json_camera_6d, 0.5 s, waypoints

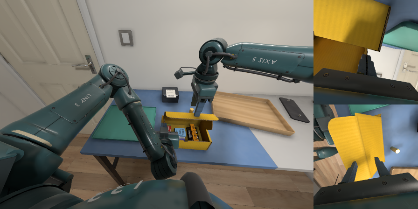R 155 15 421, 0 78 63, 7 -63 78, 52. L 34 101 495, 7 -37 93, -100 -3 6, 2. Base. Head 17 40. Camera 502, 0 -77 -64
{"right": {"position": [0.155, 0.015, 0.421], "rotation": [-0.998, -0.046, 0.052, 0.070, -0.627, 0.776], "gripper": 0.052}, "left": {"position": [0.034, 0.101, 0.495], "rotation": [-0.002, 0.928, 0.372, -0.998, -0.027, 0.061], "gripper": 0.002}, "base": [0.000, 0.000, 0.000], "head": [0.289, 0.699]}

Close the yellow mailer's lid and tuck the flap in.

{"right": {"position": [0.156, 0.046, 0.447], "rotation": [-0.997, -0.045, 0.056, 0.072, -0.647, 0.759], "gripper": 0.052}, "left": {"position": [0.034, 0.099, 0.496], "rotation": [0.002, 0.931, 0.365, -0.998, -0.020, 0.055], "gripper": 0.000}, "base": [0.000, 0.000, 0.000], "head": [0.290, 0.698]}
